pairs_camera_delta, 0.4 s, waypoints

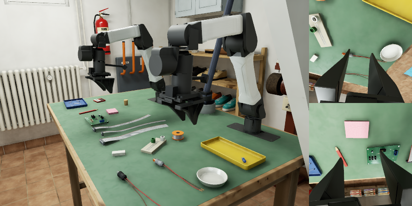R -237 -67 1171, -4 97 22, 59 20 -78, 75. L 106 49 704, -2 96 27, 66 21 -72, 42. Camera 372, -3 -96 -27

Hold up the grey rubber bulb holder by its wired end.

L: position x=-24 y=+14 z=+0 rotation rx=+5.1 ry=-23.3 rz=-4.7
